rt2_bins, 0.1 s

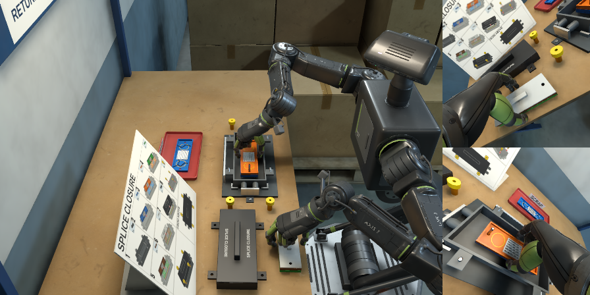R 462 -2 43, 0 -1 -100, 100 1 0, 35, tips 14 12 124, 15 79 125, 7 45 65, -10 42 58, -21 41 53. L 357 344 24, 1 0 -100, -100 0 -1, 64, tips 15 -7 125, 24 -86 126, 7 -87 125, -10 -40 66, -21 -39 60. Base. Camera 491 1135 996, 4 -78 -63, -100 -3 -2

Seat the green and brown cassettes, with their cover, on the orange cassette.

0 128 128 128 128 128 128 203 128 128 128 128 128 128 128 128 128 128 128 128 128 128 128 128 128 125 128 128 128 84 128 128 128 128 128 128 128 128 128 128 128 128 128 128 128 128 128 128
